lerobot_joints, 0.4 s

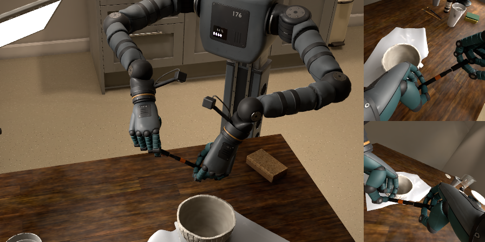R joints 84 22 -87 76 -112 40 -144, 586 42 158, 9 29 -95, 86 46 22, 0, tips 17 35 106, 19 55 108, 5 32 78, -10 43 55, -22 37 54. L joints 73 48 -77 89 78 -58 74, 535 125 112, -14 -61 -78, -88 -27 38, 0, tips 17 -37 105, 19 -56 107, 6 -44 66, -10 -40 59, -19 -37 87. Torso joints 673. Camera 1464 578 1012, -71 -38 -59, -50 87 4
{"right_j1.pos": 83.8, "right_j2.pos": 22.4, "right_j3.pos": -87.2, "right_j4.pos": 76.4, "right_j5.pos": -111.6, "right_j6.pos": 39.9, "right_j7.pos": -143.8, "right_grip.pos": 0, "right_thumb_x.pos": 16.8, "right_thumb_y.pos": 35.2, "right_thumb_z.pos": 106.0, "right_index_x.pos": 19.2, "right_index_y.pos": 55.2, "right_index_z.pos": 107.8, "right_middle_x.pos": 5.3, "right_middle_y.pos": 32.5, "right_middle_z.pos": 77.8, "right_ring_x.pos": -9.9, "right_ring_y.pos": 43.0, "right_ring_z.pos": 55.4, "right_little_x.pos": -21.7, "right_little_y.pos": 37.4, "right_little_z.pos": 54.4, "left_j1.pos": 73.1, "left_j2.pos": 47.9, "left_j3.pos": -76.9, "left_j4.pos": 88.5, "left_j5.pos": 77.5, "left_j6.pos": -57.8, "left_j7.pos": 73.6, "left_grip.pos": 0, "left_thumb_x.pos": 17.5, "left_thumb_y.pos": -37.3, "left_thumb_z.pos": 104.7, "left_index_x.pos": 18.7, "left_index_y.pos": -56.1, "left_index_z.pos": 107.3, "left_middle_x.pos": 6.5, "left_middle_y.pos": -43.5, "left_middle_z.pos": 66.0, "left_ring_x.pos": -9.5, "left_ring_y.pos": -40.2, "left_ring_z.pos": 58.7, "left_little_x.pos": -19.3, "left_little_y.pos": -36.9, "left_little_z.pos": 87.2, "t1.pos": 673.3}

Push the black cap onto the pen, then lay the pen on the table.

{"right_j1.pos": 83.4, "right_j2.pos": 21.6, "right_j3.pos": -87.6, "right_j4.pos": 77.1, "right_j5.pos": -113.8, "right_j6.pos": 39.8, "right_j7.pos": -141.3, "right_grip.pos": 0, "right_thumb_x.pos": 19.6, "right_thumb_y.pos": 50.9, "right_thumb_z.pos": 97.6, "right_index_x.pos": 21.8, "right_index_y.pos": 40.3, "right_index_z.pos": 97.9, "right_middle_x.pos": 5.3, "right_middle_y.pos": 33.0, "right_middle_z.pos": 80.1, "right_ring_x.pos": -10.0, "right_ring_y.pos": 43.1, "right_ring_z.pos": 55.2, "right_little_x.pos": -21.3, "right_little_y.pos": 37.4, "right_little_z.pos": 54.7, "left_j1.pos": 73.1, "left_j2.pos": 47.9, "left_j3.pos": -76.9, "left_j4.pos": 88.5, "left_j5.pos": 77.5, "left_j6.pos": -57.8, "left_j7.pos": 73.6, "left_grip.pos": 0, "left_thumb_x.pos": 19.5, "left_thumb_y.pos": -49.4, "left_thumb_z.pos": 97.4, "left_index_x.pos": 21.7, "left_index_y.pos": -43.5, "left_index_z.pos": 99.0, "left_middle_x.pos": 6.4, "left_middle_y.pos": -43.5, "left_middle_z.pos": 66.3, "left_ring_x.pos": -9.5, "left_ring_y.pos": -40.1, "left_ring_z.pos": 59.6, "left_little_x.pos": -19.1, "left_little_y.pos": -36.8, "left_little_z.pos": 87.2, "t1.pos": 673.3}
